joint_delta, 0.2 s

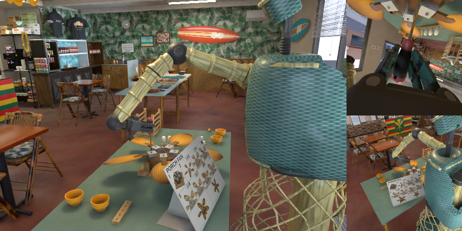R joints 113 -10 23 74 -45 -111 -13, 721 -100 1035, -51 -79 -34, 84 -55 1, 32. Torso joints 724. Base. Camera 266 1192 1491, 22 -93 -27, -97 -23 -2

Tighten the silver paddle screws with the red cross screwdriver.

R546501506601389576456491 B500500500
